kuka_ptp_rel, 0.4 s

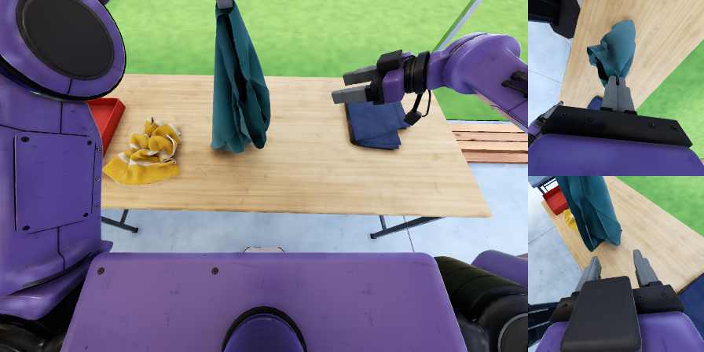R joints 114 81 78 122 -46 -53 -11, 499 -187 410, 43 70 -57, 85 -52 0, 60. L joints 135 -9 25 30 37 -133 -3, 587 78 541, 0 0 -100, 96 29 0, 4. Torso joints 840. Base. Head 0 64. Camera 112 0 734, 44 0 -90, 0 -100 0

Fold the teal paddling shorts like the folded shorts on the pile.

R: PTP_REL {A1 0.01, A2 0.05, A3 0.01, A4 0.05, A5 -0.01, A6 -0.01, A7 0.01}
L: PTP_REL {A1 -0.33, A2 -0.18, A3 -1.85, A4 2.27, A5 -1.39, A6 4.52, A7 2.91}
L: GRIP(5.3)
